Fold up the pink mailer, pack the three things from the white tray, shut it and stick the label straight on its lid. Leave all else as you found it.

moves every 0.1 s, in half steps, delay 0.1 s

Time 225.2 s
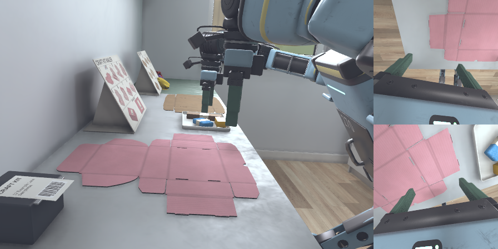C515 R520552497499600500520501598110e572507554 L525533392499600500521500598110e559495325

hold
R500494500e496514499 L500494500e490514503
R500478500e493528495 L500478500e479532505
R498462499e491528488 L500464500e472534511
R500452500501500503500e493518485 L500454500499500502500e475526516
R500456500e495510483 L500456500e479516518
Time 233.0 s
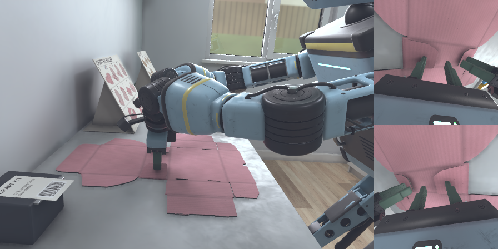C515 R483578464500591458499542591046e545531534 L484578440499591542499458591045e545526368

R499432527504500499500 L499432472494500498500e498456476
R498414546513500500500 L499414455487500500500
R506422560522500499510e495442526 L507422441478500501510
R533452563523500500500e507460545 L534452436477500500500
R562484563522500499517e523486566 L563484438479500499517
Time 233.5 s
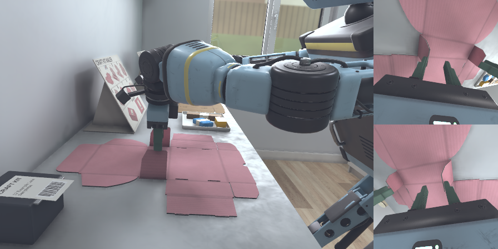C515 R484561476500595469499531595048e544522539 L486560429499595531499469595049e544515362

R579504558520500499500e532500571 L578504443482500498500
R583508552518500498500 L582506449484500498500
R587518542513500498500 L587516459484502498500
R588526532511500498500 L590526469488502498500
R590532526511500498500 L589532477490500498500
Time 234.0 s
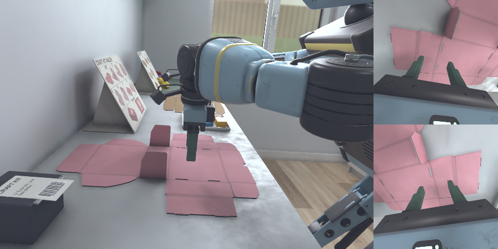C515 R508563491500599486499514599058e554521560 L510563415499599514499486599058e553513342

R591534520509500499503 L590534480490500498500
R589536518509498499500e533510538 L590536481490500498500e524506468
R586540516509498499500e531508531 L587538483492500499500
R578550513505500498500 L579550488494500498500
R566558507503500497500 L564558493
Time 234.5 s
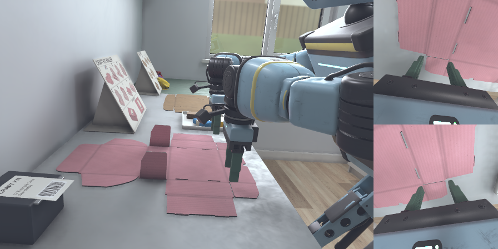C515 R530573495499600494498506600061e562524568 L532572410499600506499494600058e559515335

R537540503 L537540498
R511512500500500500500
L502502501
hold
R499502502 L500502500
R499510504 L500510500
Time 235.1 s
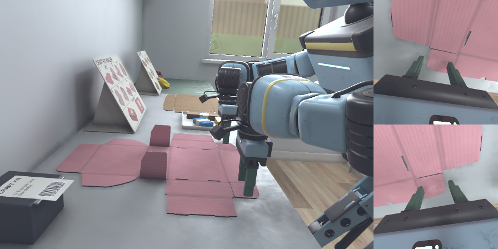C515 R537580496500600495499505600061e566528571 L539579410500600506499494600058e562520333

R499520504 L499520502498500499500
R499522504 L499520502
R499516502 L500516500
R500508500
L500504500
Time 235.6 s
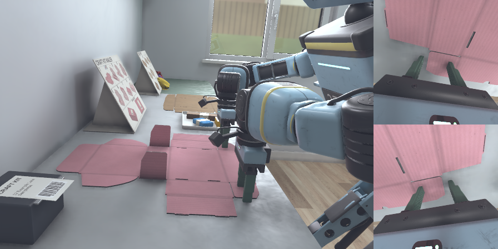C515 R536584497500600495499505600061e567529571 L539584410500600505499495600058e561522333

hold
hold
R499504491 L499502508
R500504483 L501504515
R500504481 L500504519
R500500481496498499500 L500500517504500501500
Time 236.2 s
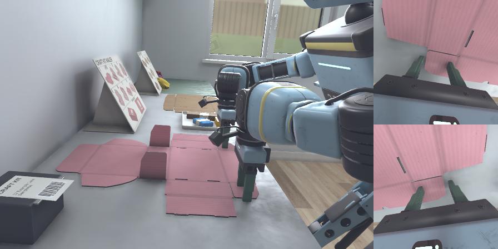C515 R536584495500600495499505600061e566530570 L539584411500600505498495600058e560522335

R501486485484498498500 L500486513517500500503
R499468491468500499500 L499468508532500499500
R500454487461500501500 L500454511538500501500
R502450482460500500500 L502448518538500501500
R501450473460500500500 L501450528540500502500
